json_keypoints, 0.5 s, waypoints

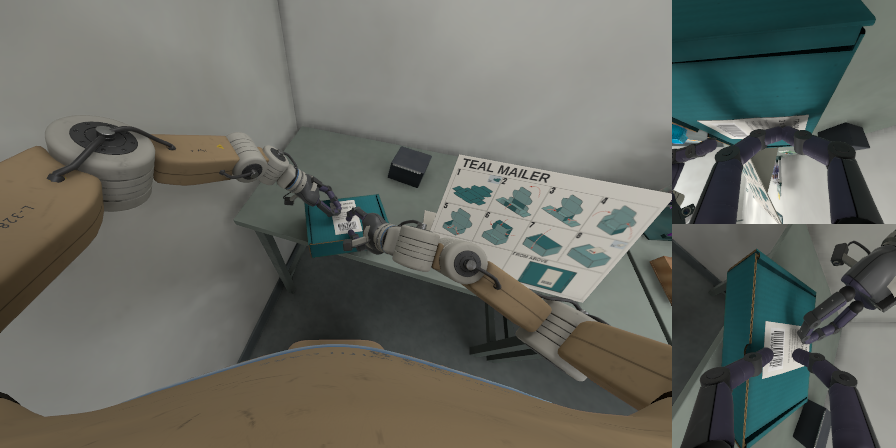R 425 -40 112, 64 42 -64, 66 14 74, 21, tips 0 -20 144, 0 17 146. L 507 -8 91, 9 -67 -74, 99 11 2, 0, tips 0 4 139, 0 -7 140. Base. Head 0 55. Camera 86 -1 605, 57 0 -82, 0 -100 0
{"right": {"points": [347.5, -90.5, 188.9, 411.2, -43.2, 96.5, 437.9, -37.7, 126.8], "thumb": [0.0, -20.1, 144.3], "index": [0.0, 17.2, 146.4]}, "left": {"points": [495.7, 72.1, 179.2, 516.8, -7.3, 91.1, 497.0, -9.5, 90.7], "thumb": [0.0, 3.9, 139.2], "index": [0.0, -6.7, 140.3]}, "base": [0.0, 0.0, 0.000], "head": [-0.001, 0.961]}

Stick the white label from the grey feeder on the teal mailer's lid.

{"right": {"points": [349.6, -88.8, 186.8, 413.6, -41.6, 94.8, 439.3, -36.3, 123.7], "thumb": [0.0, -17.7, 145.5], "index": [0.0, 17.4, 146.3]}, "left": {"points": [495.2, 73.0, 173.5, 533.8, -3.3, 85.2, 480.9, -9.4, 83.4], "thumb": [0.0, 26.2, 148.1], "index": [0.0, -25.3, 148.8]}, "base": [0.0, 0.2, 0.000]}
